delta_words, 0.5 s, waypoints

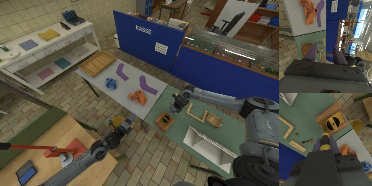R 296 782 295, 0 100 0, -93 0 -37, 30. L -52 674 204, 47 47 75, 42 -86 28, 51. Base. Camera 1057, 0 85 53, 100 0 0

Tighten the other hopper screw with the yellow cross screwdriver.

R right 2 down 4 near 1 ccw 47 close 30 L right 0 tipaway 1 B500500500
